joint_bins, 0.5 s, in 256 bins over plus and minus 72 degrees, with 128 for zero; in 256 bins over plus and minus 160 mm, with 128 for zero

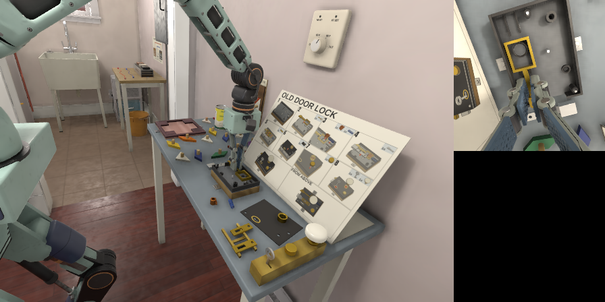R joints -5 49 8 85 -9 46 -82, 592 98 48, 0 -1 -100, -99 -15 0, 6. Torso joints 347. Base. Camera 308 -491 429, 34 82 -46, 94 -34 9

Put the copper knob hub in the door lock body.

128 126 128 129 128 129 128 39 128 128 128 128
